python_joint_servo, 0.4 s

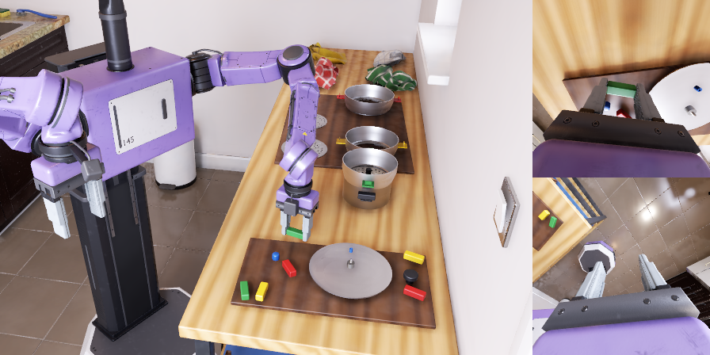R joints 161 50 30 85 85 121 -31, 483 -400 358, -1 0 -100, 8 -100 0, 60. L joints 104 31 61 91 -55 -80 2, 531 128 54, 0 0 -100, 97 24 0, 47. Torso joints 734. Base. Camera 1181 -736 871, -56 64 -52, 75 66 0
right.servo_j([2.804, 0.881, 0.523, 1.486, 1.492, 2.106, -0.548])
right.gripper.move(0.060)
left.servo_j([1.817, 0.533, 1.063, 1.594, -0.953, -1.404, 0.039])
left.gripper.move(0.047)
torso.move(0.734)
base.move(0.000, 0.000, 0.000)

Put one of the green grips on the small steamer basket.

right.servo_j([2.804, 0.882, 0.523, 1.485, 1.492, 2.105, -0.548])
left.servo_j([1.926, 0.741, 1.066, 1.578, -0.846, -1.559, -0.012])
left.gripper.move(0.037)
